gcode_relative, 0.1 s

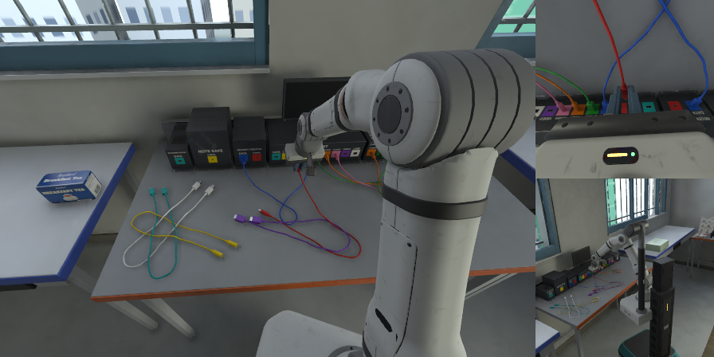R 575 245 72, 30 15 -94, -43 90 1, 11. Base. Head 17 46. Camera 1 174 603, 66 21 -72, 30 -95 0

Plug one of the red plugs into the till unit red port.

G91 G1 X8.2 Y1.1 Z-4.9 A-0.2 B-0.2 C-0.4 S0.0
